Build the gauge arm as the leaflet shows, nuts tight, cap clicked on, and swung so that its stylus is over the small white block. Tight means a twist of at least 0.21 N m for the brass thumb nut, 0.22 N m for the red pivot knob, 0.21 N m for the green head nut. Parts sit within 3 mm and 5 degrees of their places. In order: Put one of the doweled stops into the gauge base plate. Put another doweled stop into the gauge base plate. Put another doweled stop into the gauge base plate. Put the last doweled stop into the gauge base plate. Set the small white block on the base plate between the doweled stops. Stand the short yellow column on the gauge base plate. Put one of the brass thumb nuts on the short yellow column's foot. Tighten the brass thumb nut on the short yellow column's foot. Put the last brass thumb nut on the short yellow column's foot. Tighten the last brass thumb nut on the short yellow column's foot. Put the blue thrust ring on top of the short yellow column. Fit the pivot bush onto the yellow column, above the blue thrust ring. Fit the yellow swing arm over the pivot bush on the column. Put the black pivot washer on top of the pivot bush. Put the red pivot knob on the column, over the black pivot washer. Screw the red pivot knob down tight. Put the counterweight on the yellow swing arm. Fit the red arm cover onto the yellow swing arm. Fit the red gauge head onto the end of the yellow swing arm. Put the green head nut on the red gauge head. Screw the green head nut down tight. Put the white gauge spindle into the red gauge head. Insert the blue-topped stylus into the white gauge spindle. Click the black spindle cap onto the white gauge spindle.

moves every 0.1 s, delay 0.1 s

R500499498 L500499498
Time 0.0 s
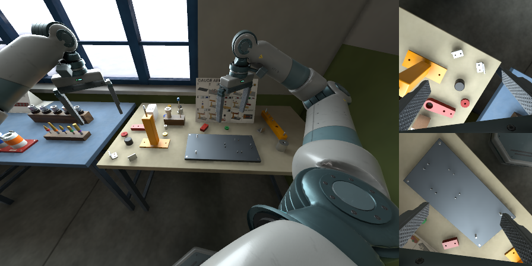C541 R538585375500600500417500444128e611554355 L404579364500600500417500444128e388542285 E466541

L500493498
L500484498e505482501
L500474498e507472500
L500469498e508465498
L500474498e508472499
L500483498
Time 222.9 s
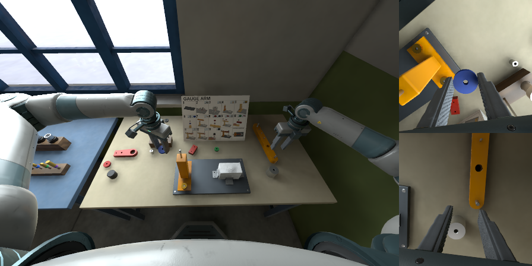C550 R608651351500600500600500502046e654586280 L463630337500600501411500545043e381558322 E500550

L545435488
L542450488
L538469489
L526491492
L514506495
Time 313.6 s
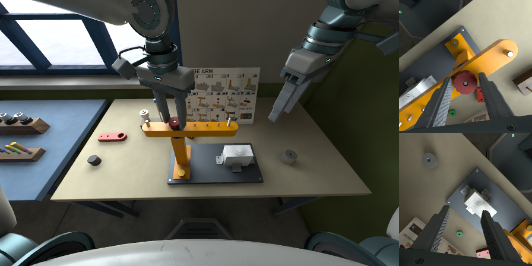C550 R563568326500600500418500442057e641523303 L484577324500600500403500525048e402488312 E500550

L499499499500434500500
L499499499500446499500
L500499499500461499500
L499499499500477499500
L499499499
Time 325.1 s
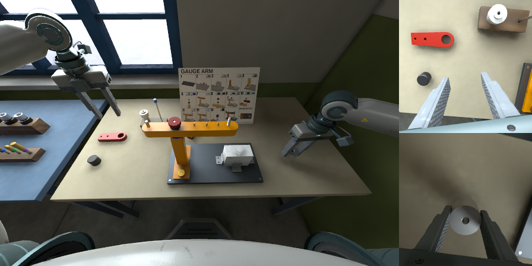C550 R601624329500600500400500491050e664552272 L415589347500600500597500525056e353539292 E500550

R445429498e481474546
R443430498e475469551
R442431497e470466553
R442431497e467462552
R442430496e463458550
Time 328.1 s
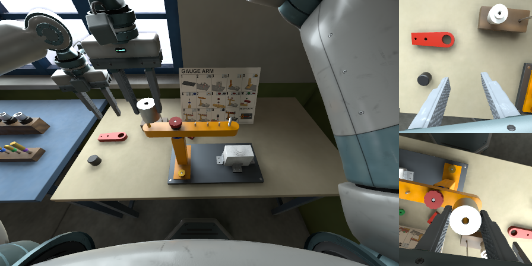C550 R467563324500600500400500491050e552500329 L416589347500600500597500525056e354539292 E500550

hold
hold
R503497499
R503497499
hold
hold
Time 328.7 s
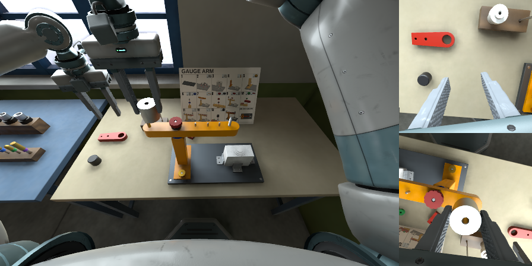C550 R467563324500600500400500491050e552501329 L416589347500600500597500525056e354539292 E500550

hold
R498498498
R493499498
R489504497
R488507497
R492509498
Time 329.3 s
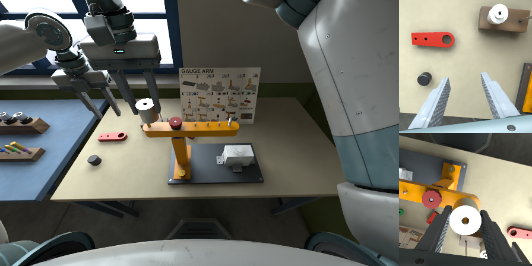C550 R466564324500600500400500491050e550501329 L416589347500600500597500525056e354539292 E500550

R496507499
R499504499
hold
hold
hold
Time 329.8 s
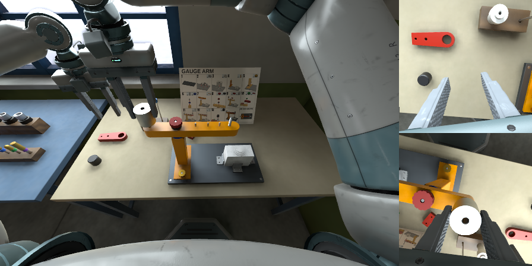C550 R463567323500600499400500491050e548503330 L416589347500600500597500525056e354539292 E500550

R502500499
R502503499
R502508499
R502511499
R502511499
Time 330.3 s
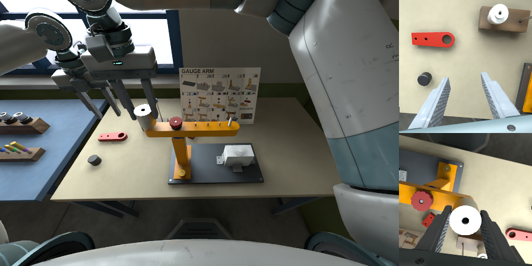C550 R463569324500600499400500491050e548505331 L416589347500600500597500525056e354539292 E500550

R502508499
R502504499
hold
hold
R501497499500500500500
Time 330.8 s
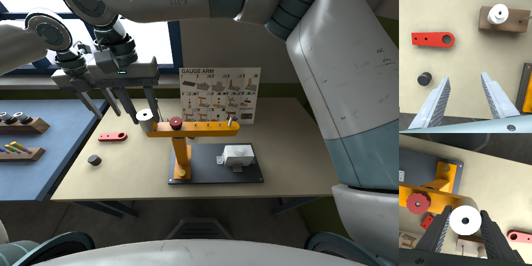C550 R463573324500600500400500491050e548506332 L416589347500600500597500525056e354539292 E500550

hold
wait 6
R501497499500500500517 L501499499500500500505
R501499499
L501499499500500500497
R502497498 L505501500500502500500
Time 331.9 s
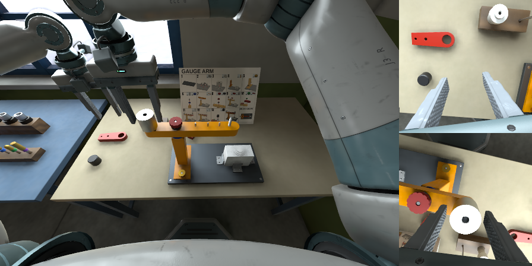C550 R463572324500600499400500491067e548506332 L416589347500600500597500525060e354539292 E500550

R502490498501500500500 L512504502500503500500
R504474499 L527510505500507500500
R506457500 L544517510500511500500
R521455504 L559524514500516500500
R542467510 L570530517500519500500e541510551
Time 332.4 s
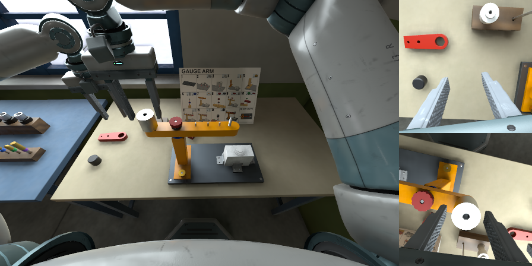C550 R464564324500600500400500491067e550501330 L425593349500600500598500517058e360540301 E500550

R562489515 L576533518501521500500e549512554
R573507518 L580534519501521500500e553513553
R577518519e572517506 L580534519501521499500e558515551
R577524519e573522503 L579534518501521499500e561517549
R577526518e572525500 L578534518501521499500e564518544
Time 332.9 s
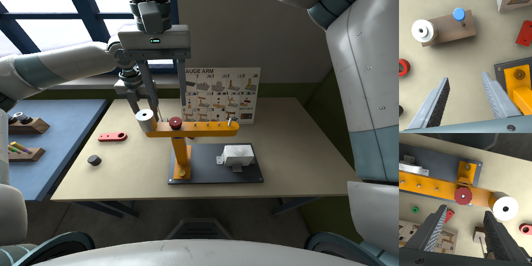C550 R488562330499600500400499491067e576504331 L454607357500600499599500489058e381545322 E500550

R577526518e573527496 L579534519501521499500
R578526518e573529492 L577533518501520499500
R578526519e572530487 L574531517501520500500
R578526519e570532483 L561526515501516500500
R577526519e568531478 L546519511501512500500
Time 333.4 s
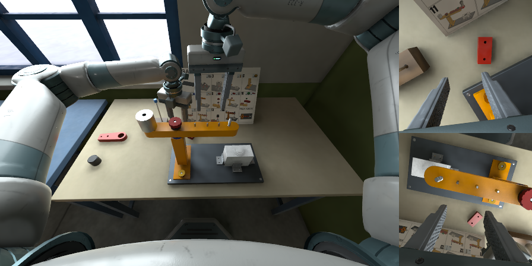C550 R518573338499600500400499491067e605515327 L484620364500600499592500462058e407552336 E500550

R577526519e565530474 L528511507501508499500
R576526518
R573525517
R568523517
R557520514
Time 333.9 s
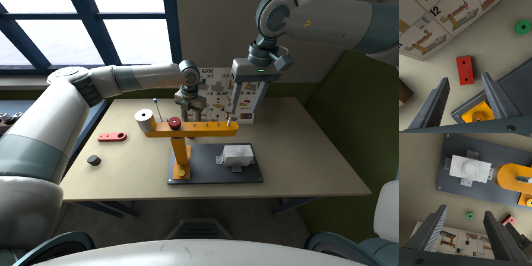C550 R548584346499600500400499491067e630527316 L493624367500600500588500453058e413554338 E500550

R542514510
R526508506
hold
hold
hold
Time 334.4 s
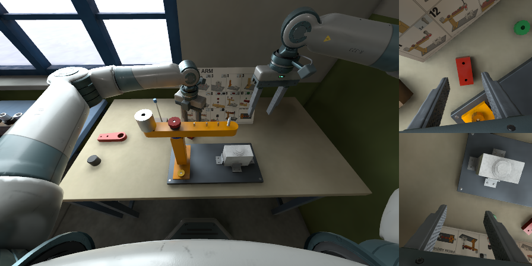C550 R562589350500600500400500491067e637532311 L493624367500600500588500453058e413554338 E500550

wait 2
R499499499
R498499499
R497499499
R496499499
R497499499
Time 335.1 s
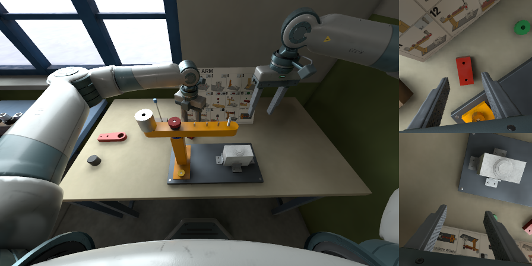C550 R562589350500600500400500491067e637532311 L493624367500600500588500453058e413554338 E500550

hold
hold
L500501499
L500509499
L500519499
L499532499
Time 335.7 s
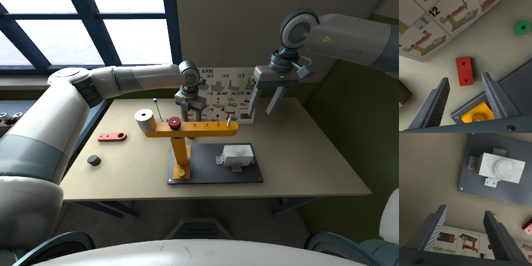C550 R562589350500600500400500491067e636532311 L494627367500600500588500453058e413556338 E500550

L499541500
L499541499
L500534500
L500521499
hold
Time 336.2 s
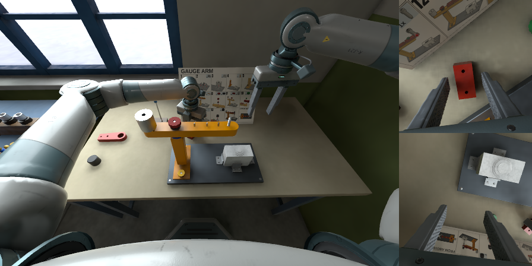C550 R562589350500600500400500491067e636532311 L494641367500600500588500453058e414564338 E500550

hold
hold
L499500499
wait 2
L499499499500500500460
L499499499500500500460
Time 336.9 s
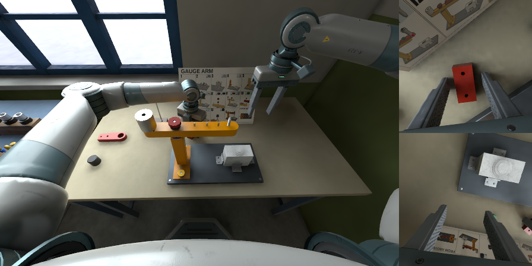C550 R562589350500600500400500491067e636532311 L494642367500600500588500453058e414565338 E500550

L499499499500500500460
L499499499500500500490
L500497499500500500490
L500491499500500500490
L500482499500499500500
L500466497500492500500
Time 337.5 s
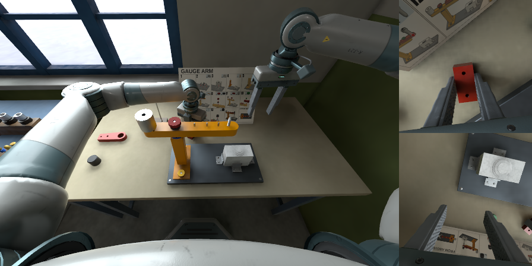C550 R562589350500600500400500491067e636532311 L494641367500600500588500453032e414564338 E500550

L501450494500483500500e498471502
Re500498500 L502436491500470500500
L503428488500459500500
L503423486500452500500
L503422486499449500500
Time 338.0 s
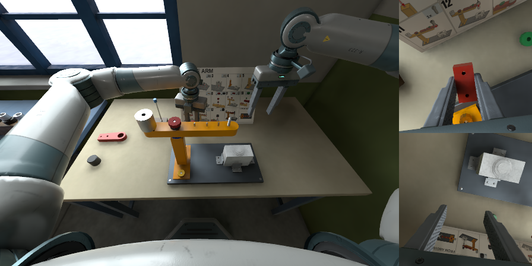C550 R562589350500600500400500491067e636531311 L495620365501600501599499485032e413550338 E500550

L504422485499449500500
L505423482499449500500e507452497
L506424477499449500500e508449495
L508427472500448500500e509447493
L511433463500448500500e511448491
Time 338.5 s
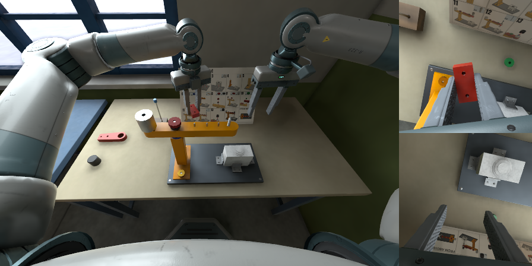C550 R562589350500600500400500491067e636531311 L497589358501600500585499553032e415531337 E500550

L514440454500448500500
L518453443499448500500
L520466436499449500500
L521481434499452500500e518462490
L519492439499458500500e518468491
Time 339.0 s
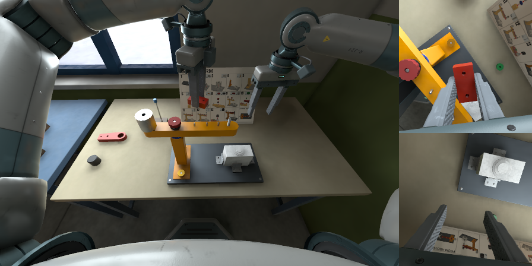C550 R562589350500600500400500491067e636531311 L504569339500600501529499596032e420511332 E500550

L513504456499471500500
L507512474
L502513489
L500508496499498499500
hold
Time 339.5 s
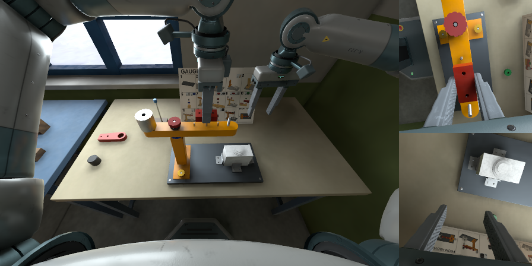C550 R562589351500600500400500491067e636531311 L508571325499600501498499600032e424508332 E500550

hold
hold
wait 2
L498500499
hold
hold
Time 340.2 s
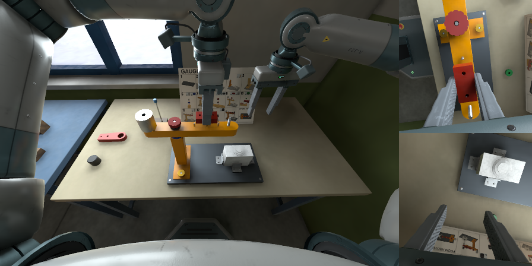C550 R562589351500600500400500491067e636531311 L508571325500600500498500600032e424508332 E500550

hold
L495500499
L491502499
L487506499
L486509499
L489510499
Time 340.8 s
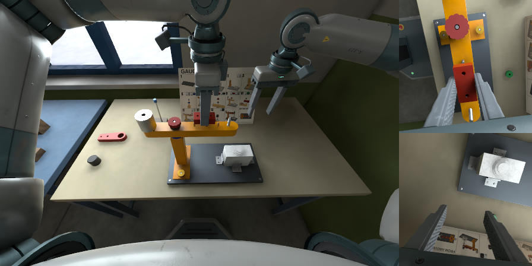C550 R562589351500600500400500491067e636531311 L506572325500600500498500600032e421509332 E500550

L494509498
L498506499
hold
L499501499
hold
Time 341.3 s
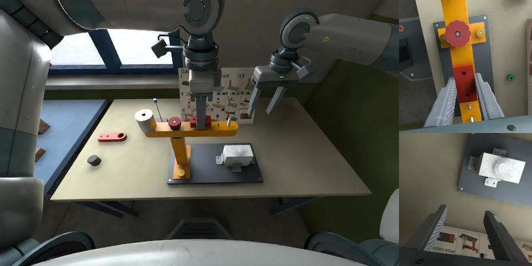C550 R562589351500600500400500491067e636531311 L504576325500600500498500600032e419511332 E500550

hold
L499502499
L499504499
L499507499
L499507499
hold
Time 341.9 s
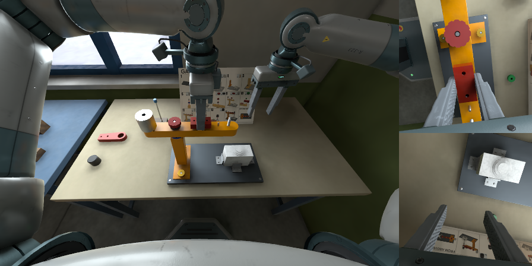C550 R562589351500600500400500491067e636531311 L504578325500600500498500600032e419512332 E500550

hold
hold
L499501499500500500536
hold
L499500499
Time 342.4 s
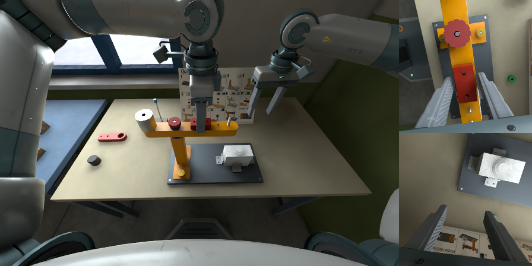C550 R562589351500600500400500491067e636531311 L504579325500600500498500600068e420513333 E500550

hold
R502499499 L499494499
R508499499 L499487499
R519499499 L494476504
R533499499 L487464512
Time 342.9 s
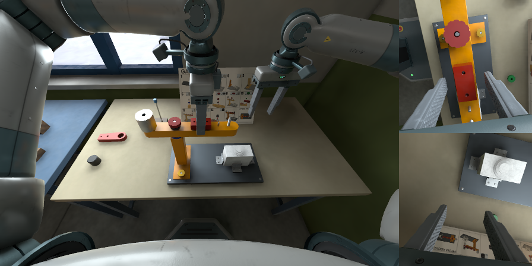C550 R564589351500600500400500491067e638531310 L504576325500600500498500600068e419511332 E500550

R545499499 L474462526e475489488
R551499499 L459470543
R548499499 L446485552500499500500
R537499500 L436499554
R523499500 L429511548
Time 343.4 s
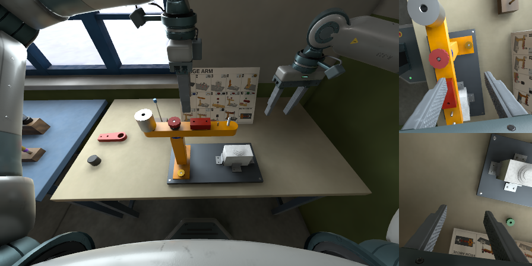C550 R582589351499600500400499491067e648535299 L488566341500600500497500600068e405511328 E500550

L425520540e443528483
L423529530501499501500e442530479
Re499497500 L422535522e442533476
L422539515501498501500e444535473
R500499499 L423542510e444534468
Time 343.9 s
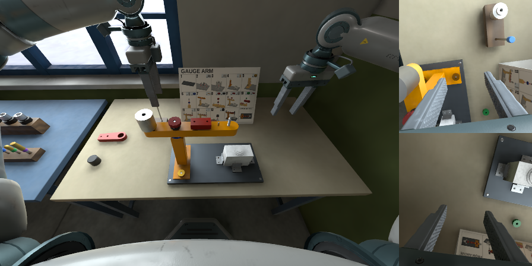C550 R585589351500600500400500491067e650535297 L459577354500600500496500600068e382524319 E500550

L423544507
L424545505500499500500
L425546504
L425546504500499500500
L425546504e463528460
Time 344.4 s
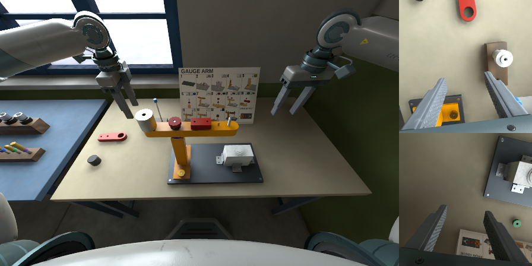C550 R585589351500600500400500491067e650535297 L429595357501600500494500600068e362537304 E500550

L424546504e467524460
L425546504501499501500
L425546504
L427544504500498501500
L430542504
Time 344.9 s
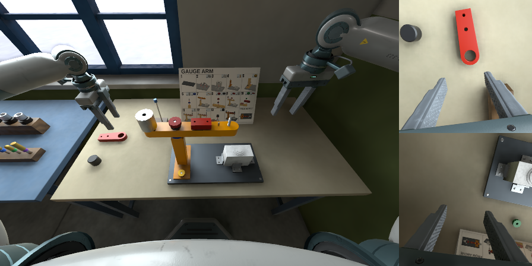C550 R585589351500600500400500491067e650535297 L399614359501600500493500600068e350547289 E500550

L440536503
L455527502
L472516501
L486507500
hold
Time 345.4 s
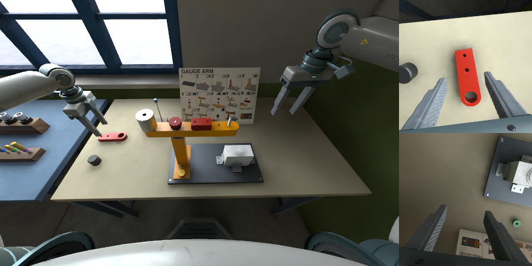C550 R586589351500600500400500491067e650535297 L382624360501600499492501600068e347551283 E500550

L499500500
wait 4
R501499499
R502499499 L502498499
hold
hold
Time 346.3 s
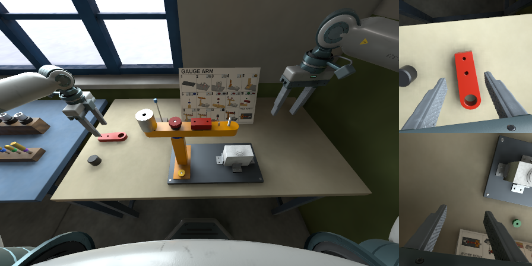C550 R586589351500600500400500491067e650535297 L381625360500600500492500600068e347552282 E500550

hold
hold
L500508499
L500518500e501502503
L500533500
L500541500501501500500
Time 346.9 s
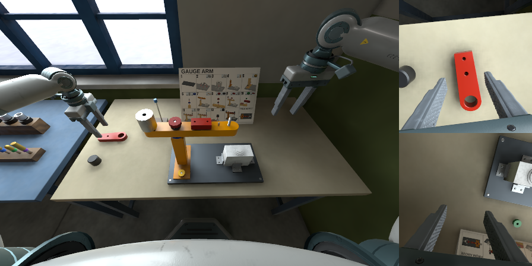C550 R586589351500600500400500491067e650535297 L381628360500600499492501600068e347552282 E500550

L500541500
L500534499
L500521499
hold
hold
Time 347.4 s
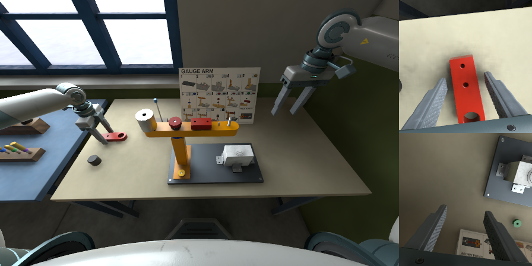C550 R586589351500600500400500491067e650535297 L381642360500600500493500600068e348556284 E500550

hold
hold
L500499499500500500460
L501499499500500500460
L501499499500500500460
L501499499500500500490
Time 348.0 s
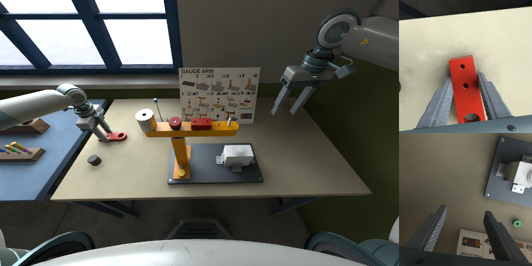C550 R586589351500600500400500491067e650535297 L381642360500600500493500600044e348556284 E500550

L501498499500500500490
L501492499500500500490
L503483499
L514469497
L528458494
L546452491e506484513
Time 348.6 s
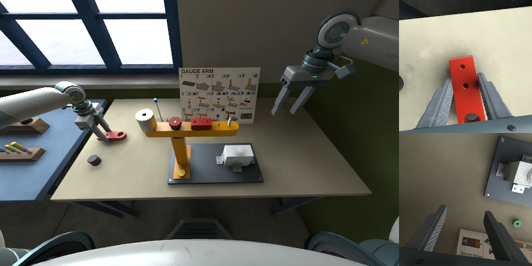C550 R586589351500600500400500491067e650535296 L383637360500600500493500600044e348554283 E500550

L559452489e510483518
L567453487499501500500e513482524
L571454486e517483529
L572454485e521481533
L572455485499501499500
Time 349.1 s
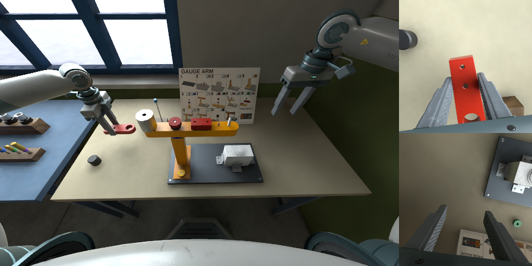C550 R586589351500600500400500491067e650535297 L407618356500600501494499600044e352547292 E500550

L572455486
L572455486500502499500
L572455485
L572455485e541471541
L572455485e546468541
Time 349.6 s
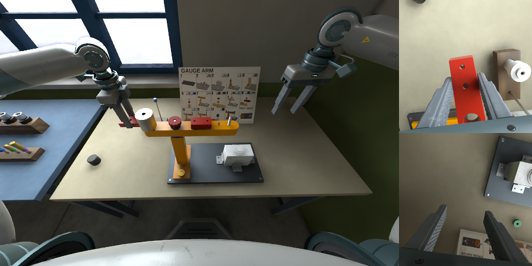C550 R586588351500600500400500491067e650534297 L435600351500600501495499600044e365538307 E500550

L572455485500501500500e550466540
L572455485e554467538
L572455485e557466535
L572456485500501499500e560466531
L573458485e563466528
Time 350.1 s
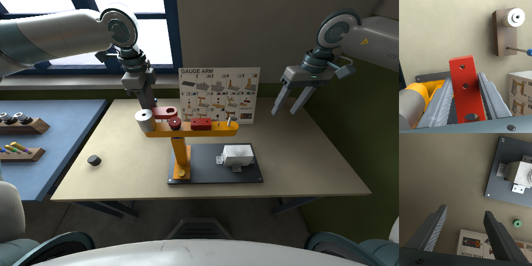C550 R586589351500600500400500491067e650535296 L461585346499600501496499600044e381527319 E500550

L574460485500501499500e566467524
L574462485e569468521
L576466484500501499500e572471518
L577469484500501499500e574473514
L579475483e576477511
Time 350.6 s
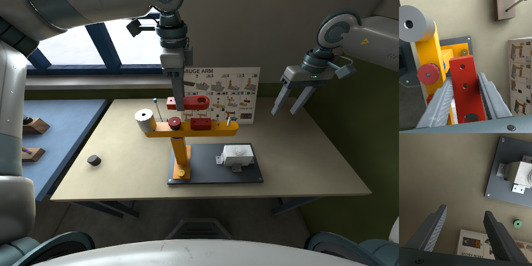C550 R586589351500600500400500491067e650535296 L494568340500600500497500600044e413511330 E500550

L579480483500501499500e577481507
L575487484e574487505
L567494486500501499500e566492502
L547504490e546501503
L525511494e525506503
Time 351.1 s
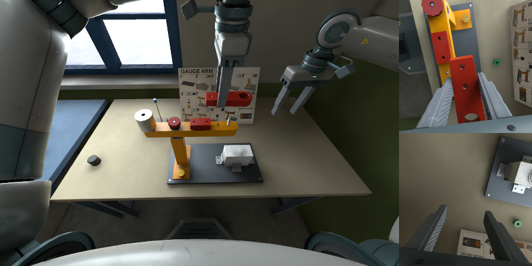C550 R586589351500600500400500491067e649535297 L524562334499600500499500600044e441505332 E500550

L509512497
hold
L499502498
hold
hold
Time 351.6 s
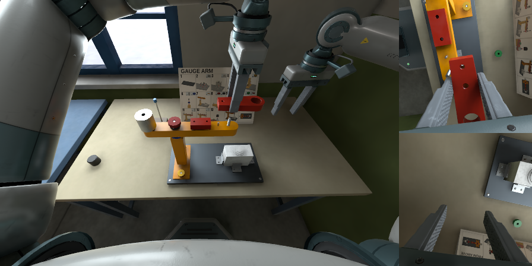C550 R585589351500600500400500491067e649534297 L528566334500600500499500600044e443506333 E500550

hold
hold
hold
L497499499
L497499499
L497499499
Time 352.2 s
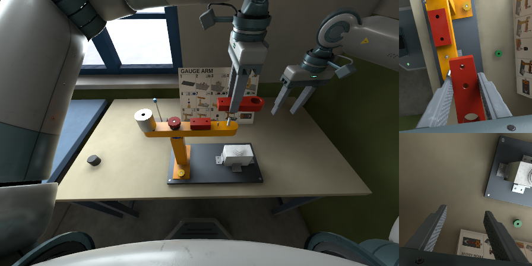C550 R585589351500600500400500491067e649535297 L528566333500600500499500600044e443506333 E500550

hold
hold
hold
L498499495
L497500491
L495501483
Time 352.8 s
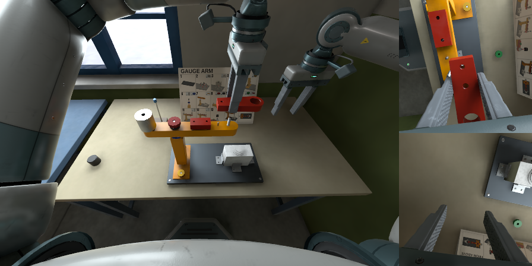C550 R585589351500600500400500491067e649535296 L527566333500600500499500600044e442506333 E500550

L493502478
L493505477
L494508482
L497509488
L498508494
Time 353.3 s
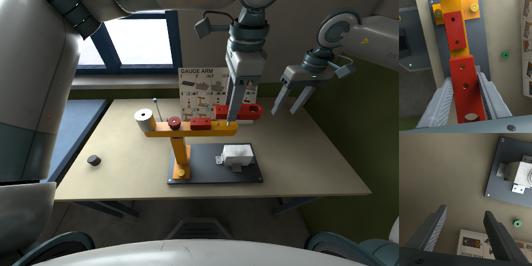C550 R586589351500600500400500491067e649535297 L525568326500600500499500600044e441506333 E500550

L499505497
hold
hold
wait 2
L498500499
L498502499
